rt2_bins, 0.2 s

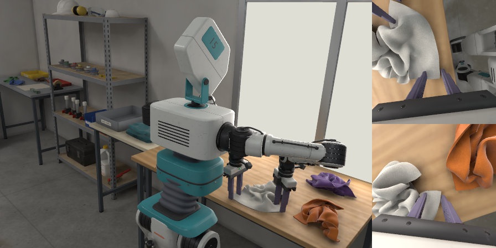R 343 -296 21, 4 5 -100, -59 -80 -6, 47. L 285 -89 20, 7 0 -100, -99 12 -7, 47. Base. Camera -963 -837 852, 72 62 -32, 66 -75 3

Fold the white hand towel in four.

0 128 128 127 128 128 128 161 128 128 127 128 128 128 161 128 128 128
